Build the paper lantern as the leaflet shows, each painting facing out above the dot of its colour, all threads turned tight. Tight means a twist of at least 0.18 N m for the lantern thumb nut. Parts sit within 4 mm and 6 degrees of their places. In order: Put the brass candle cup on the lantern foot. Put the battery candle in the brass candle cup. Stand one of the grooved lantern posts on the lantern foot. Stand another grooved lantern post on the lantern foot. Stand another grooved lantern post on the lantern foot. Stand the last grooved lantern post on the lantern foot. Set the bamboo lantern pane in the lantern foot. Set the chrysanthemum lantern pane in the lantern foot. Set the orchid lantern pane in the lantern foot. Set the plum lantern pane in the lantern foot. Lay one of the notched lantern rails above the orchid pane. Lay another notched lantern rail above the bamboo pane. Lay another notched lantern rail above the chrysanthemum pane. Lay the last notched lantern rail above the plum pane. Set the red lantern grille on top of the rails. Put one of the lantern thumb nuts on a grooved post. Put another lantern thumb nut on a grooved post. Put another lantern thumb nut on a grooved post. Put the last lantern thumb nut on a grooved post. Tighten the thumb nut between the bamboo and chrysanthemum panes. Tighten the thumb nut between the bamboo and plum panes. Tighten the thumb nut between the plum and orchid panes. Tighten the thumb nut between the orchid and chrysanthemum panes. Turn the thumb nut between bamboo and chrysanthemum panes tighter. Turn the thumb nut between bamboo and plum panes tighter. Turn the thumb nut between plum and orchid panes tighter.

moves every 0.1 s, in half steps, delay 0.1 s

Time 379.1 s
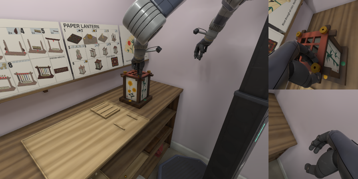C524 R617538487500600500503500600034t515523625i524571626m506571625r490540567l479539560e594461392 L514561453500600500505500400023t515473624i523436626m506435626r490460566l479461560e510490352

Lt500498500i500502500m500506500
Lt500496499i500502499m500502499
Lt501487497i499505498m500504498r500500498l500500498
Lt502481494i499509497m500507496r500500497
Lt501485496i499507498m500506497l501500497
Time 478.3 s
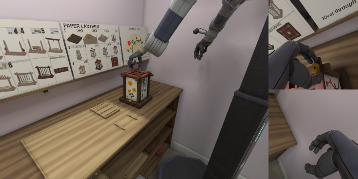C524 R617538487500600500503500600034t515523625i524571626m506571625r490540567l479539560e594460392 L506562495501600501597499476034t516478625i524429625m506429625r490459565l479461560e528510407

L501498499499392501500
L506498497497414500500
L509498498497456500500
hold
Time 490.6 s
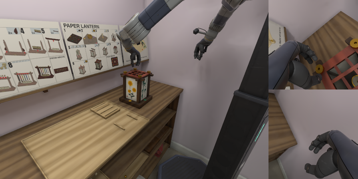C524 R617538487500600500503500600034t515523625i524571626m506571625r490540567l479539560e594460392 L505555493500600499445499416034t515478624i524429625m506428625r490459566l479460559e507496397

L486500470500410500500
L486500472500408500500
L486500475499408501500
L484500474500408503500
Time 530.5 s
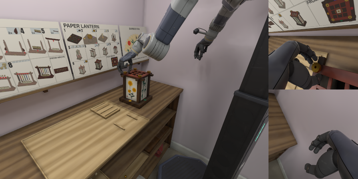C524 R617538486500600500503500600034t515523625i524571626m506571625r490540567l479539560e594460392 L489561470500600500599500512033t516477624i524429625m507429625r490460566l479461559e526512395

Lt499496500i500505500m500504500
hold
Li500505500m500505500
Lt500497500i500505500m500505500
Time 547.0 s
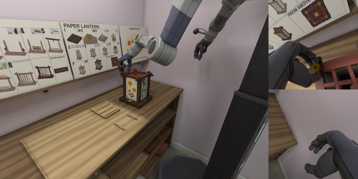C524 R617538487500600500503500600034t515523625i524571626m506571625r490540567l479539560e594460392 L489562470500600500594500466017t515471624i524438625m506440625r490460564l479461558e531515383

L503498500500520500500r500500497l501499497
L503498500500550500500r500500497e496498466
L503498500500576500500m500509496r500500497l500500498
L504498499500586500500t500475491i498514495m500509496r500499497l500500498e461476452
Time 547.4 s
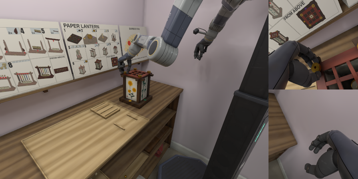C524 R617538487500600500503500600034t515523625i524571626m506571625r490540567l479539560e594461392 L489562470500600499586499449016t517471624i523438625m506441624r490460561l479460555e531515380

L506498500500574500500t498473489i498517494m500509496l500500498
L504498499500542500500t496471488i497520493m500510496r500499498l500499498
Lt495471488r500499498
Li497521492l500499499
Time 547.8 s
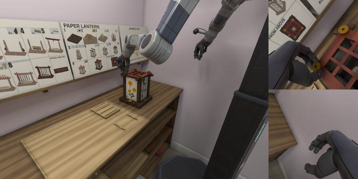C524 R617538487500600500503500600034t515523625i524571626m506571625r490540567l479539560e594461392 L488562470500600499551499414014t521469624i523436626m506444624r490459557l478460552e523510372

Lt494471488r500499499l500499499
Lt496481493i499514495m500506497
L506500500501500499500t499495499i500503499m500501499l500501500
L506500500501496499500t500501500i500499500m500499500r500501501l500501501
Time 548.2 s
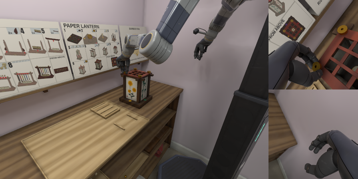C524 R617538487500600500503500600034t515523625i524571626m506571625r490540567l479539560e594461392 L488562470500600499551500414015t521469624i523436626m506444624r490458556l478459551e523510372

L506498500500486500500t499502500i499498500m500498500
L507498502500472500500t499503500i499497500m500497500
L507500502500450500500t499505500i500495500m500493500r500500501e533520527
L504500502499432501500t496508500i500494499m500486500r500501503l501501504
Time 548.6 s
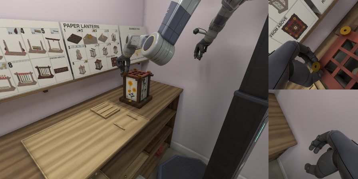C524 R617538486500600500503500600034t515523625i524571626m506571625r490540567l479539560e594461392 L488562470500600500560500420020t521472624i523433626m505441624r490459557l478460552e526512373

L503498500499424501500t495506500i501497499m501486500r500501506l501501503
L500498497499432501500t495502501m501492501r500500504
L500498497500460503500t497500500m501500501r500500502l500500502
L500498497r500500502
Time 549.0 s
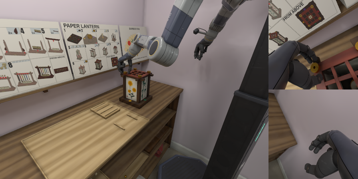C524 R617538487500600500503500600034t515523625i524571626m506571625r490540567l479539560e594461392 L489562470501600500591499458036t517479624i524428625m506426625r491460562l479461555e531515382

L502498496500498500500m500502500
Lr500500502l500500502
Lr500500502
Lt500496500i500504500m500505500l501500502
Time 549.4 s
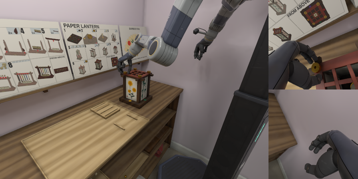C524 R617538487500600500503500600034t515523625i524571626m506571625r490540567l479539560e594460392 L489562470500600500593500464035t515478624i524428625m507428625r491460564l478461557e532515383

hold
Lt500496500i500504500m500505500
Lt499496500i500504500m500505500
Li500504500m500505500
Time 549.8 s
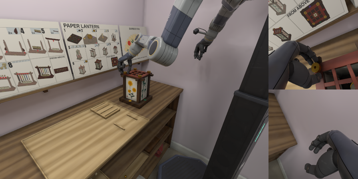C524 R617538487500600500503500600034t515523625i524571626m506571625r490540567l479539560e594460392 L489562470500600500593500464027t516474624i524432625m507433625r491460566l479461559e532515383

Lt500496500i500504500m500505500
Lt500501500i500504500m500505500
Li500504500m500500499
Lt501491498i499503499m500504498
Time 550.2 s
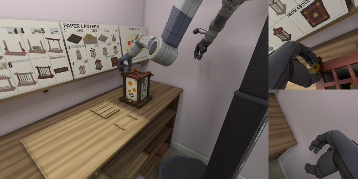C524 R617538487500600500503500600034t515523625i524571626m506571625r490540567l479539560e594460392 L489562470500600500593500464021t515474625i524437625m507438626r491460566l479461559e532515383

Lt502478493i498507497m499509495r499499498l500500498
Lt503471490i498511496m499513495r500500497
L503498500t502477493i499510497m499511496r500500497l500500497
L503498500500502500500t503476492i498511496m499512495r500500497
L503498500500506500500t504473490i498513496m499513494r500500497l501499498
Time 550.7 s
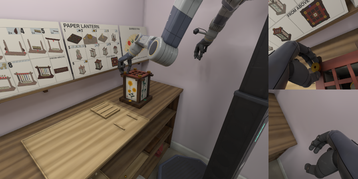C524 R617538487500600500503500600034t515523625i524571626m506571625r490540567l479539560e594460392 L489562470500600500593500464017t514470624i524438625m506439625r490460563l479460557e532515383

L501498499500520500500t505472489i498513495m500514493r500500497l501499498e495498486
L501498499500550500500t505470488i498514495m500515493r500500497l500499498
L503498500500576500500l500500498e482488454
L504498502501584499500i497515494m499512494r500499497l500500498
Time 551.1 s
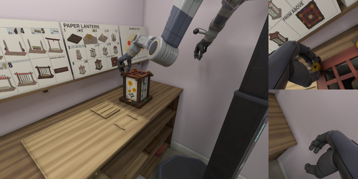C524 R617538487500600500503500600034t515523625i524571626m506571625r490540567l479539560e594461392 L488562470500600499584500446015t515470624i524438625m507441624r490460560l479459554e531515379

L504498502501574499500t501470487m499510495l500499498
L506498500500542500500t498471488i498517494m499509496
L506498500500514500500t496472488i498518493m500508496r499499499l500499499
hold
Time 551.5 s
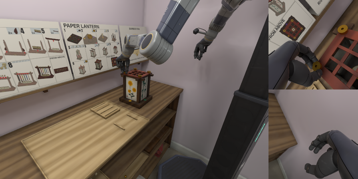C524 R617538486500600500503500600034t515523625i524571626m506571625r490540567l479539560e594461392 L488562470500600500549500413014t521469624i523435625m506444624r491459557l478459552e523510372

Lt494472488r499498499
Lt496481493i500512496m500505497r500499500
L506498500500500500500t499495499i500503500m500502500r500501500
L507500502500496500500t500501500i500499500m500499500
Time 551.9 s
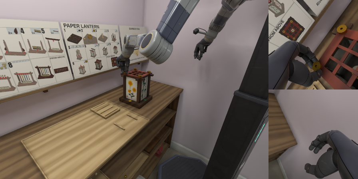C524 R617538487500600500503500600034t515523625i524571626m506571625r490540567l479539560e594461392 L488562470500600500548500412015t521469624i522435625m506443624r490458556l478458551e523510372

L507500502500486500500t500502500i500498500m499498500
L506500500500472500500t500503500i500497500m500497500
L506500500500450500500t499505500i500495500m500493500r500500501l500501501e534522526
L506498500500432500500t497507500i500495500m500487500r500500502l501502503
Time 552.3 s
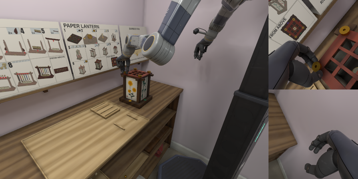C524 R617538486500600500503500600034t515523625i524571626m506571625r490540567l479539560e594461392 L488562470500600500557500418020t521472624i523433625m506441624r490459556l478458551e526512373

L504498499499424501500t496505500i501498500m500487500r500500505l501503504
L501498499499432501500t496502500m500493501r500501504l501501505
L500498497500460503500i501500500m500499501
Lm500502501r500499504l500500503
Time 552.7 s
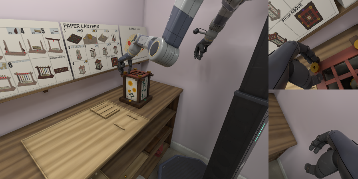C524 R617538487500600500503500600034t515523625i524571626m506571625r490540567l479539560e594461392 L489562470501600500590499456035t517478624i523429625m506427625r490460561l479461556e532515382

L500498497500496500500t499500500r500500504
L501498499r500499503l500500502
Lr500500502
Lt499496500i500505500m500505500
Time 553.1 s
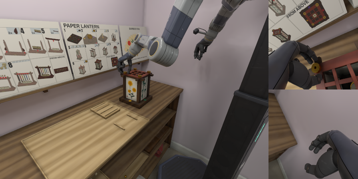C524 R617538486500600500503500600034t515523625i524571626m506571625r490540567l479539560e594460392 L489562470500600500592500462034t515478624i524429625m506429626r490459565l479461559e532515383

hold
Li500505500m500506500
Lt500497501i500506500m500506500
Lt500497501i500505500m500506500
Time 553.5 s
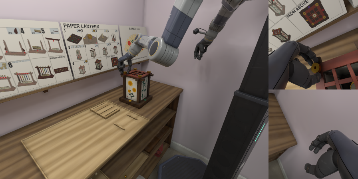C524 R617538487500600500503500600034t515523625i524571626m506571625r490540567l479539560e594460392 L489562470500600500592500462025t515474624i524434626m506435626r490459566l479461559e532515383

Lt500496500i500506500m500506500
Li500502499m500502499
Lt501484495i499507497m500507496r500500499l500500499
Lt503473490i498512495m500512493r500500497l501500497
Lt504467486i497516494m499515492
L501498499500502500500m499515493r500500497l501499497
